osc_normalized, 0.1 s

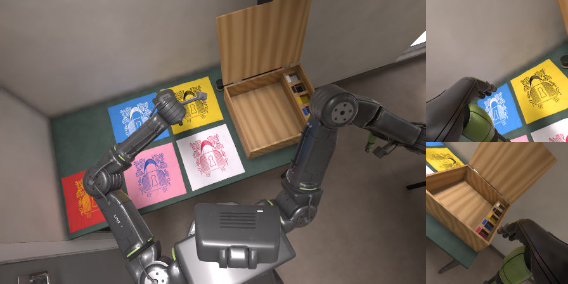R 157 -571 290, 0 0 -100, 100 0 0, 96, tips 15 -12 123, 21 106 124, 4 106 125, -13 107 122, -28 104 102. L 530 -25 311, 0 0 -100, -100 0 0, 96, tips 15 12 123, 21 -106 124, 4 -106 125, -13 -107 122, -28 -104 102. Base. Camera 69 7 1194, 30 -11 -95, -43 -90 -3

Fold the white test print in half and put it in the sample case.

[0.000, 0.000, 0.000, 0.000, 0.000, 0.000, -1.00, 0.000, 0.000, 0.000, 0.000, 0.000, 0.000, 0.000, 0.000, 0.000, 0.000, 0.000, 0.000, 0.000, 0.000, 0.000, 0.000, 0.000, 0.000, 0.000, 0.000, 0.000, -1.00, 0.000, 0.000, 0.000, 0.000, 0.000, 0.000, 0.000, 0.000, 0.000, 0.000, 0.000, 0.000, 0.000, 0.000, 0.000, 0.032, -0.108, -0.047]
